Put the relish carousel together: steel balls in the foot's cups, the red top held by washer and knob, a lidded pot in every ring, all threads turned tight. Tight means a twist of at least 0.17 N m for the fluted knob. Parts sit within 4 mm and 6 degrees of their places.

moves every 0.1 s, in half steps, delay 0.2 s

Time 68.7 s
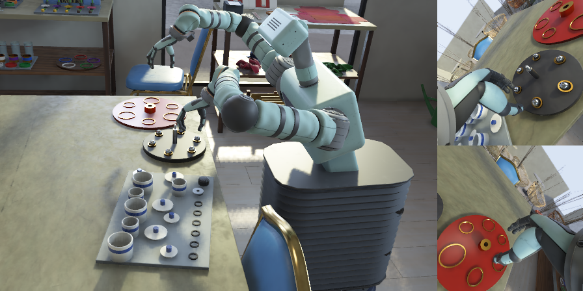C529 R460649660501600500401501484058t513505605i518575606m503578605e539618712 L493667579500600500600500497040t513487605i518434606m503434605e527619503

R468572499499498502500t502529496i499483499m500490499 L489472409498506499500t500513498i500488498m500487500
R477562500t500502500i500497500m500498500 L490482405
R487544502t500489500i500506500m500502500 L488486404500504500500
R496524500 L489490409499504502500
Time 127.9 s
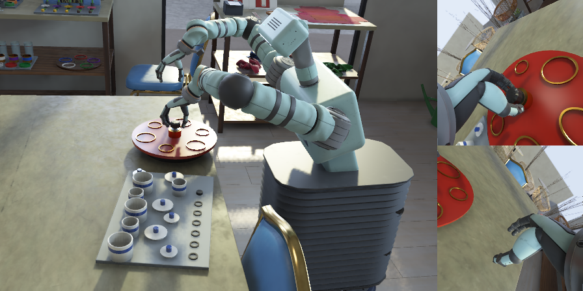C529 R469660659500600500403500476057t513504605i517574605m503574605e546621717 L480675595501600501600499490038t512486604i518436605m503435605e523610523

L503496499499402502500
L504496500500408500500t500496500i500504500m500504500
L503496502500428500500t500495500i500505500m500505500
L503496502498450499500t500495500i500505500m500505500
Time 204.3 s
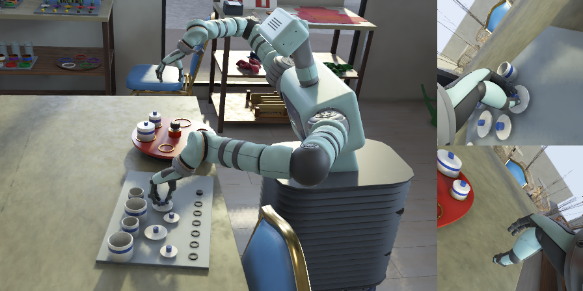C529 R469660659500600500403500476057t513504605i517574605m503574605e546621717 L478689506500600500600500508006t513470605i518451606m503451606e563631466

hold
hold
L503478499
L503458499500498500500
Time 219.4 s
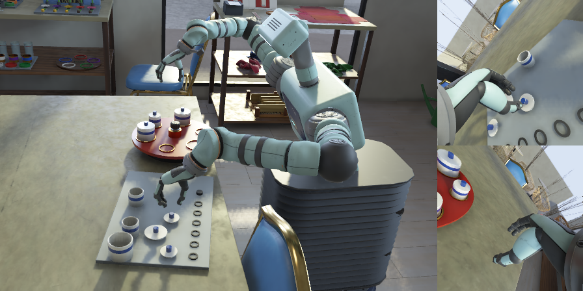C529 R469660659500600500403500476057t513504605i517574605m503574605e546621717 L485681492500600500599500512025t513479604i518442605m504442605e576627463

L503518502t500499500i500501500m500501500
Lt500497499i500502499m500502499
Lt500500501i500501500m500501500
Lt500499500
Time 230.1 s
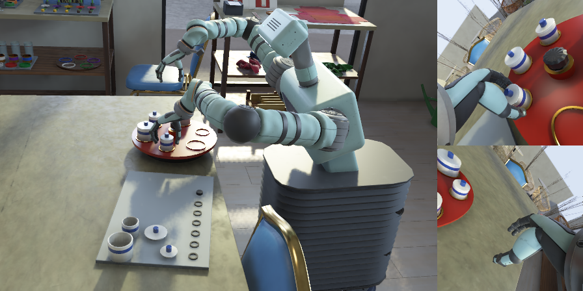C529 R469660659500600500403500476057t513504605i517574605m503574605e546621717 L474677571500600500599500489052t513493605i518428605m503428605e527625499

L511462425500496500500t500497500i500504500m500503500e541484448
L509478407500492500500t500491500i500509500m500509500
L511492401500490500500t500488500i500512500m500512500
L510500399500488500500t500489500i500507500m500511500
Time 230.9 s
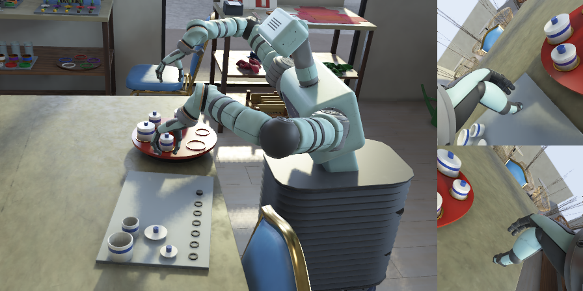C529 R469660659500600500403500476057t513504605i517574605m503574605e546621717 L478669536500600500600500500030t513482605i518439605m503439605e547621478

L511502401500484500500t500497500i500502500m500501500
L512502400498484499500t500498500i500502500m500501500
L511504401498484499500t501494499i500505499m500502499
L509504400500484500500t500499500i500501500m500501500
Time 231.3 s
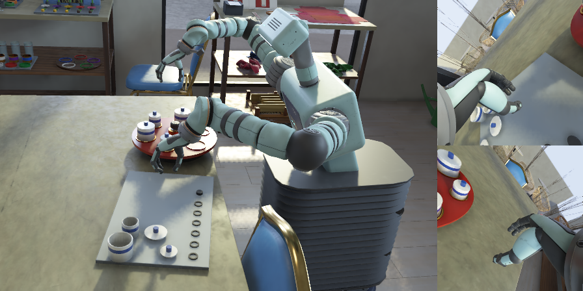C529 R469660659500600500403500476057t513504605i517574605m503574605e546621717 L481670514500600500599500512024t513479604i518442605m503442605e561623469

L509502400500486500500t500502501i500498501m500499501
L512502400498486499500i500497501m500499501
L512502400497486501500
L511502401499488502500
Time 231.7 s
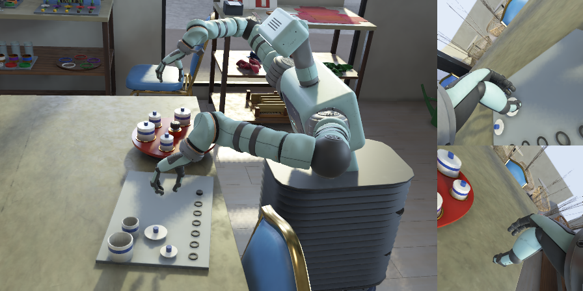C529 R469660659500600500403500476057t513504605i517574605m503574605e546621717 L483671491500600501597500523023t513478604i518443605m503442605e573625464

L511504404500490500500
L510508410498492499500
L509514424498494499500
L507522450499496502500
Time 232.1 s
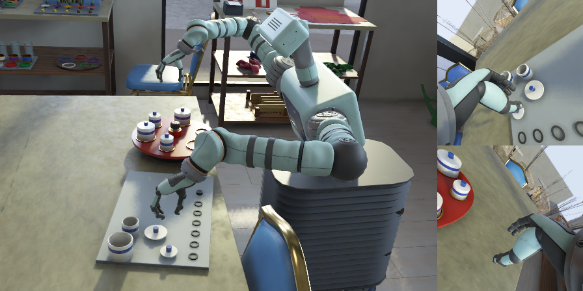C529 R469660659500600500403500476057t513504605i517574605m503574605e546621717 L486673469500600501595500531025t513480605i518442606m503442606e581625463

L503524476
L502512492
hold
hold
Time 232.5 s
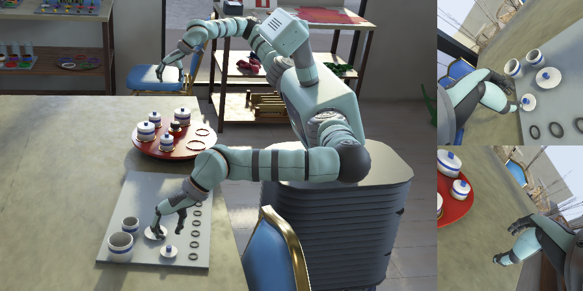C529 R469660659500600500403500476057t513504605i517574605m503574605e546621717 L486678459500600500594500533025t513480605i518442606m503442606e583626462

hold
hold
L501498503
hold
L501496503
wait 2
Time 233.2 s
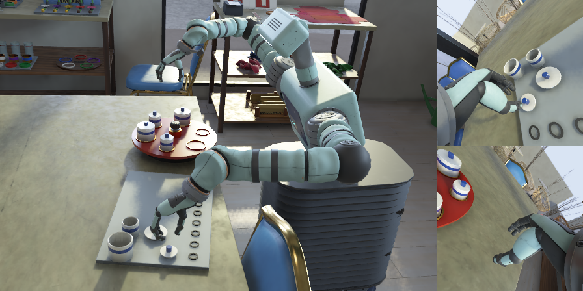C529 R469660659500600500403500476057t513504605i517574605m503574605e546621717 L486678460500600500594500533025t513480605i518442606m503442606e583626462

L502500501
L503522499
L503544499t500496500i500504500m500503500
L502544501t500496499i500503499m500502499e483506501
L502534501t500492498i500505499m500503499e485502502
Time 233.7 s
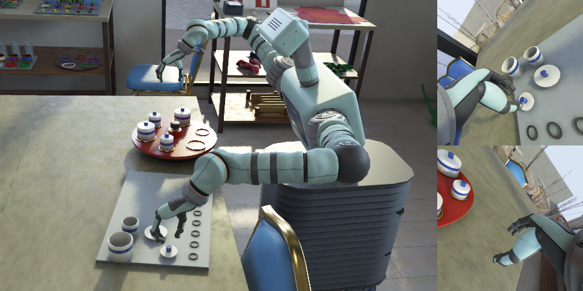C529 R469660659500600500403500476057t513504605i517574605m503574605e546621717 L486682460500600500594500533024t513479605i518442606m503442606e583626462

L503516502500500500500t500499500i500501500m500501500
Lt500497500i500503500m500501500
Lt500494499i499504499m500502500
Lt500500501i500501500m500502500
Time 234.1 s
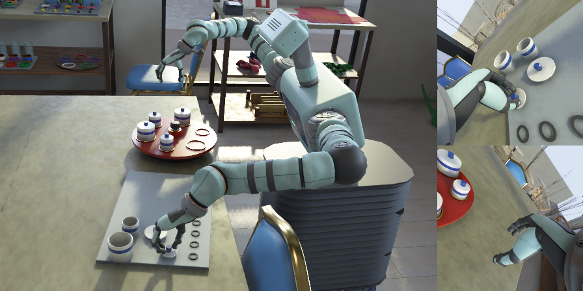C529 R469660659500600500403500476057t513504605i517574605m503574605e546621717 L486689460500600500594500533016t513474604i518446605m503445605e581627462

Lt500498501i500503501m500504501
Lt500503501i500498501m500504501
Lm500505500
Lm500506500
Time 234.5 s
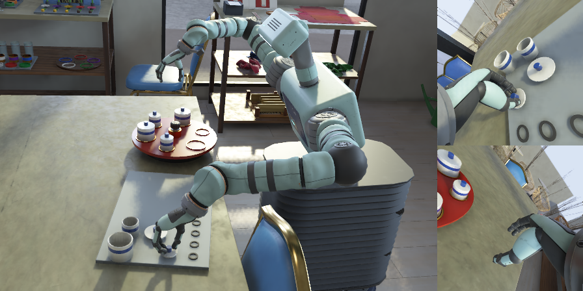C529 R469660659500600500403500476057t513504605i517574605m503574605e546621717 L487689460500600500594500533011t513472605i518449606m503448606e581627462

Lm500506500
Lm500506500
Lt500495499i500503499m500501499
Lt500491498i500506499m500501498
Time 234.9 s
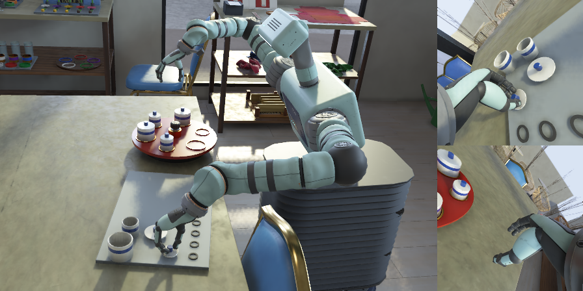C529 R469660659500600500403500476057t513504605i517574605m503574605e546621717 L486689460500600500594500533012t513475605i518447606m503454606e581627462

Lt500492498i500504499
Lm501503498
Li500503499m501504498
Lt499494498
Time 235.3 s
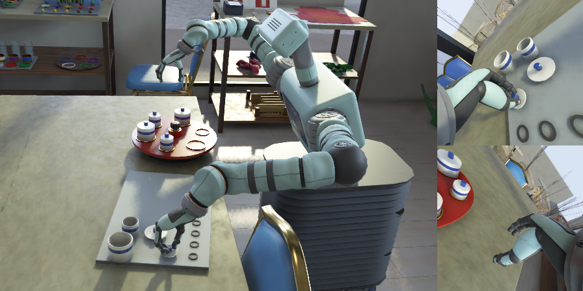C529 R469660659500600500403500476057t513504605i517574605m503574605e546621717 L487689460500600500594500533007t513472604i518450605m503453606e581627462

Lt499493498i500504499m500505498
hold
L502494501
L500476500
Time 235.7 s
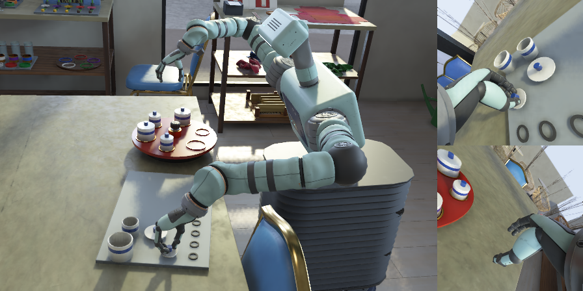C529 R469660659500600500403500476057t513504605i517574605m503574605e546621717 L487689460500600500594500533007t513472604i518451605m503453606e581627462

L496454502
L482436515500498500500
L463428527500496500500
L442444542500494500500
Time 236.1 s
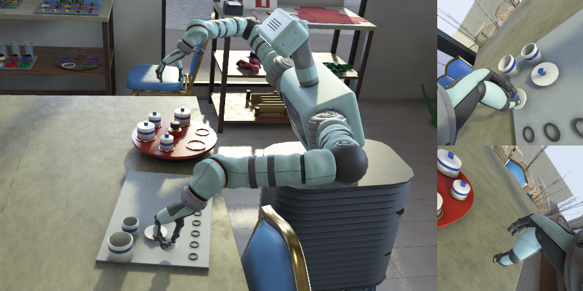C529 R469660659500600500403500476057t513504605i517574605m503574605e546621717 L485682460500600500594500534007t513472604i518451605m503454606e582626462

L426466553500492500500
L423480554500494500500
L431490549499496502500t500492498
L452506534499496502500t500491497i499504498
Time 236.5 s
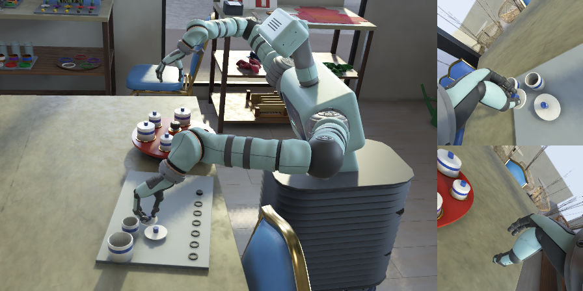C529 R469660659500600500403500476057t513504605i517574605m503574605e546621717 L471672470501600501592499538007t513472604i518451605m503454606e569626465

L474516519t500490497i499505498
L490510508t500492498i500504499
Lt499494498i500503499
hold
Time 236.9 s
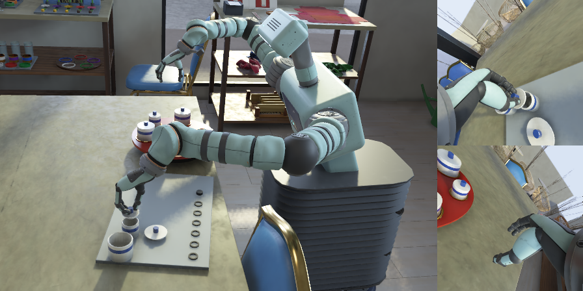C529 R469660659500600500403500476057t513504605i517574605m503574605e546621717 L461674476500600500592499540006t513471604i517451605m503454606e557627470

hold
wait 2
L503498499
hold
hold
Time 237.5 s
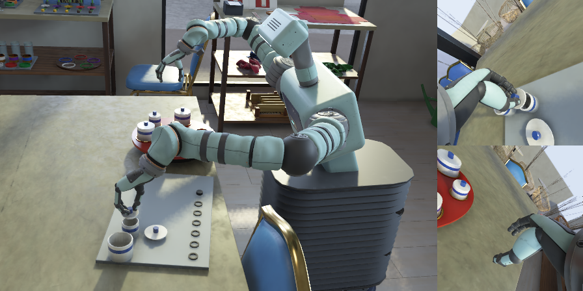C529 R469660659500600500403500476057t513504605i517574605m503574605e546621717 L461675476500600500592500540007t513472604i518451605m503454606e556627470

L503496499
hold
L503498499
L502510501
L502520501
L502522501
L502518501t500495499i500502500m500503499
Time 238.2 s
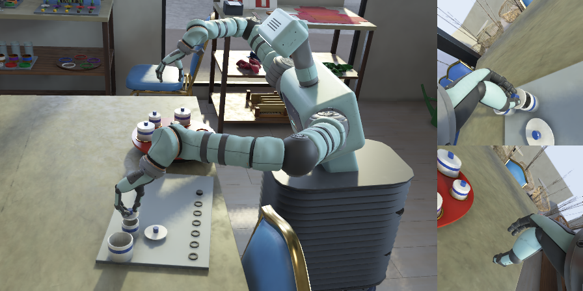C529 R469660659500600500403500476057t513504605i517574605m503574605e546621717 L461676476500600500592500540007t513472604i518451605m503454606e556628470

L503510499t500498500i500501500m500501500
Lt500501500i500499500m500499500
Lt500501500
Lt500502500i500498500m500498500
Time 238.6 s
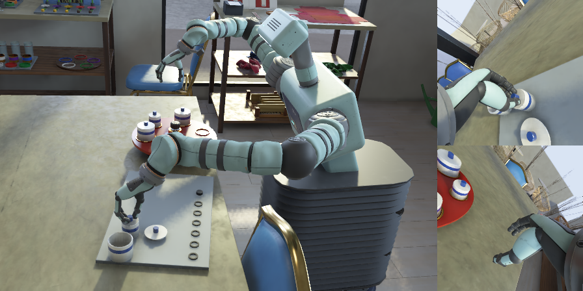C529 R469660659500600500403500476057t513504605i517574605m503574605e546621717 L461680476500600500592500540007t513472605i518451605m503453606e556629470

Lt500502500i500497500m500497500
Lt500505500i500494500m500493500
Lt500510499i500488500m500486499
Lt500515500i500484501m500484500
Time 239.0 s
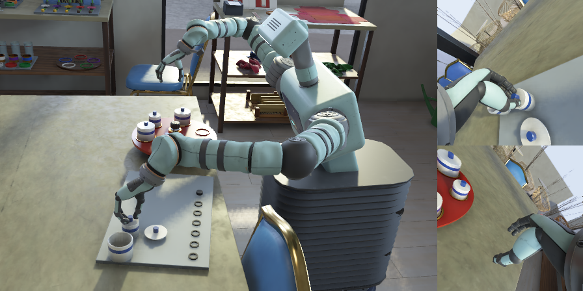C529 R469660659500600500403500476057t513504605i517574605m503574605e546621717 L461681476500600500592500540012t513474605i518449605m503451606e556630470

Lt500516500i500483501m500483500
Lt500510500i500490500
Lt500505500
hold
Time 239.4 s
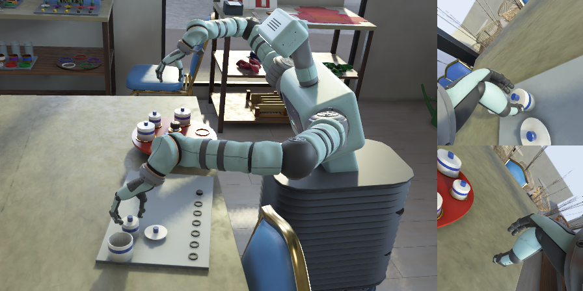C529 R469660659500600500403500476057t513504605i517574605m503574605e546621717 L461680476500600500592500540043t513488605i518432606m503434606e556629470

hold
L502502501
L502516501
L503526499t500496500i500505500m501504500
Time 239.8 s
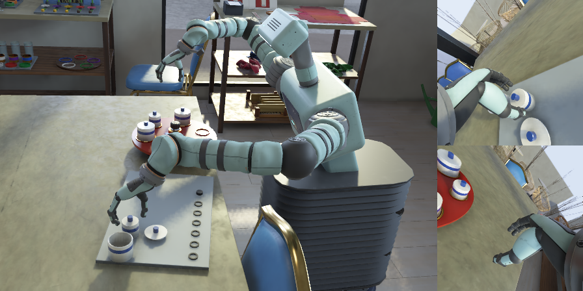C529 R469660659500600500403500476057t513504605i517574605m503574605e546621717 L461681476500600500592500540053t513494605i518428605m503428606e556629470

L501524498i500503500m501502500
L502516501t500499500i500501500
Lt500498500i500501500m500501500
Lt500493499i500505499m500503499
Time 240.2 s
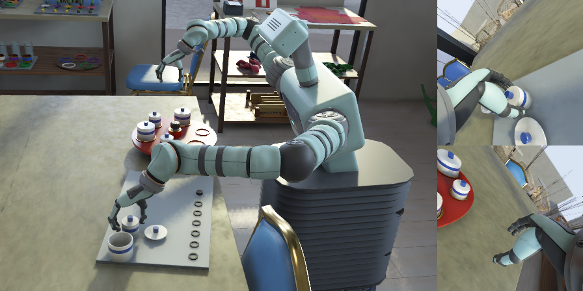C529 R469660659500600500403500476057t513504605i517574605m503574605e546621717 L461686475500600500592500540047t513491605i518431605m504430606e556631469

Lt500497500i500503500
Lt500496500i500505500m500505500
Lt500496500i500504500m500505500
Li500505500
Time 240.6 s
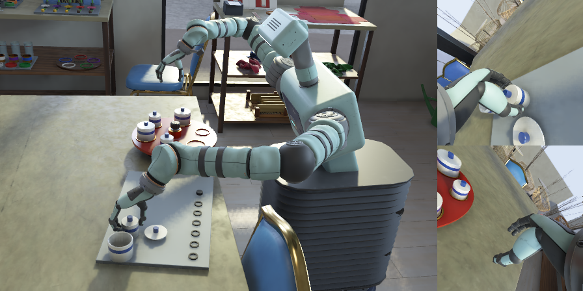C529 R469660659500600500403500476057t513504605i517574605m503574605e546621717 L461687476500600500592500540041t513487604i518434605m504433605e556632469

Lt500501500i500499500m500505500
Lt500496500i500502500m500501500
Lt500490498i500505499m500501499
Lt501488498i500506499m500501499
Lt501491498m500502499
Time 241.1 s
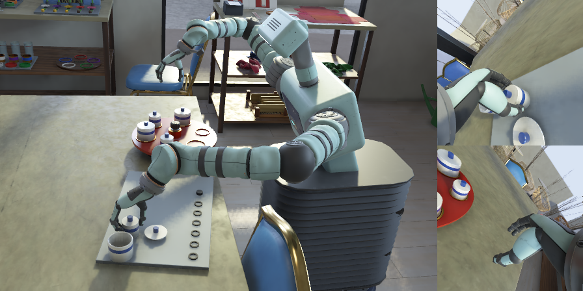C529 R469660659500600500403500476057t513504605i517574605m503574605e546621717 L461687476500600500592500540037t513486605i518436605m504437605e555632469

Lt501491499i499507499m500504499
hold
Lt501490499
Li500507499
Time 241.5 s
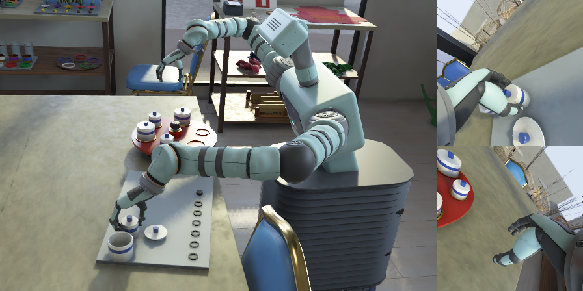C529 R469660659500600500403500476057t513504605i517574605m503574605e546621717 L461687476500600500592500540036t513485604i518436605m504437605e555632469

Lt501489498
L502480501i500508499
L502458504m500504499
L510442522t500488498e499474506
L519434549500502500500i499509499
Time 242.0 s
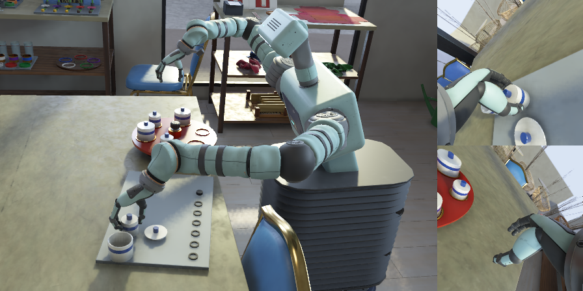C529 R469660659500600500403500476057t513504605i517574605m503574605e546621717 L461684476500600500592500540035t513485604i518436605m504437605e556631469

L527444572500506500500t501487497m500505499
L532464587500510500500
L534478595500514500500i500509498
L534488598501516498500t501487498
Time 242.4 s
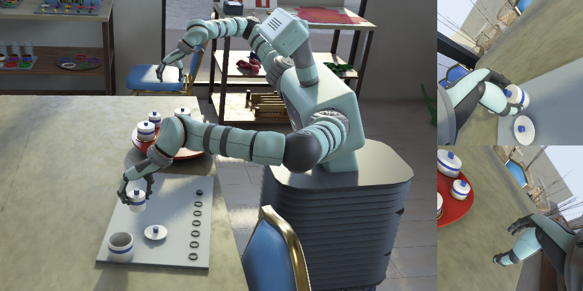C529 R469660659500600500403500476057t513504605i517574605m503574605e546621717 L465672488500600500593500537035t513484604i518436606m503437605e557625470

L536492599501516498500
L536492599500518500500
L536492599500518500500
L536494599501518498500e470490522
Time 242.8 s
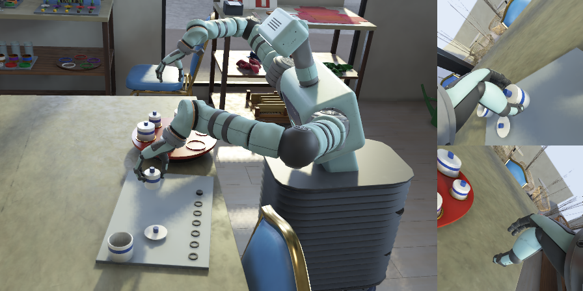C529 R469660659500600500403500476057t513504605i517574605m503574605e546621717 L472670510500600499597500526035t513485604i518437605m503437605e556623471

L536494599501520498500e467486527
L536492599501522498500
L534494598503520499500
L534494598502520501500
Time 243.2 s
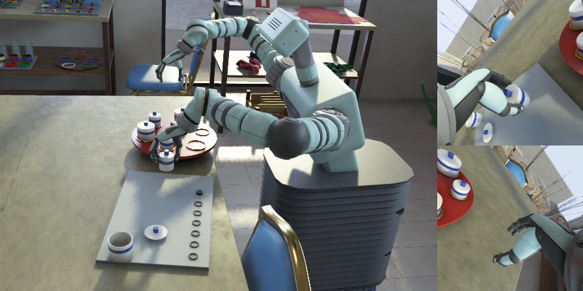C529 R469660659500600500403500476057t513504605i517574605m503574605e546621717 L479669532500600499599500511035t513485604i518437605m503437605e551620475

L535492596500520500500
L535492596501520498500
L535494596501520498500
L535492596502518501500
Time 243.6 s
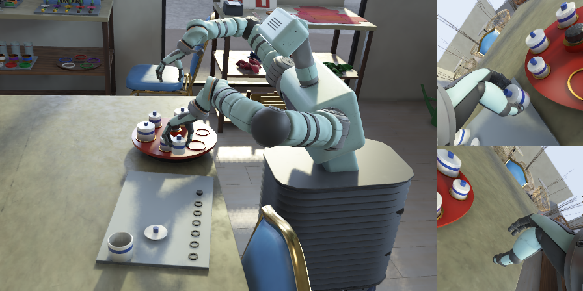C529 R469660659500600500403500476057t513504605i517574605m503574605e546621717 L486669554500600499600500496035t513485604i518437605m503437605e542618484

L537492597502518501500
L535492596501516498500
L535492596501514498500
L536494594502514501500
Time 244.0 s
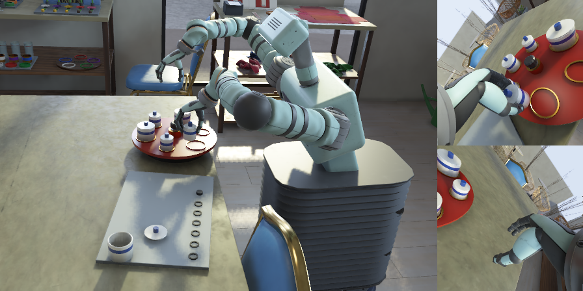C529 R469660659500600500403500476057t513504605i517574605m503574605e546621717 L493668576500600499598500482035t513485604i518437605m503437605e532615497

L533496588502510501500
L530502581502508501500
L523514558
L515522530
